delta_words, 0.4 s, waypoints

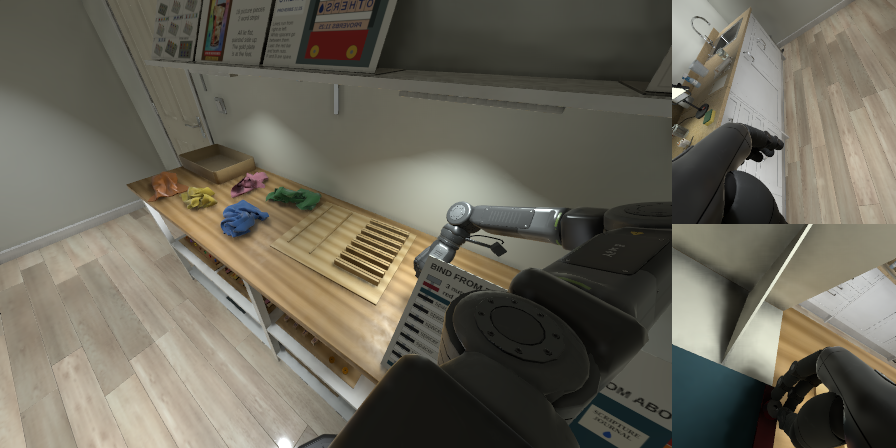R 270 551 397, 0 100 0, -79 0 -62, 0, tips 10 47 121, 24 65 125, 5 57 124, -10 43 56, -22 41 51. L -474 275 -137, 0 100 0, 96 0 -29, 96, tips 15 12 123, 21 -106 124, 4 -106 125, -13 -107 122, -28 -104 102. Base. Head -43 39. Camera 618, 0 62 78, 100 0 0

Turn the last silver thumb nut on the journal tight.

R down 2 away 1 cw 4t508517492i497485495m500493496r500500500l500500500 L right 0 tipaway 0 B500500500 E501500
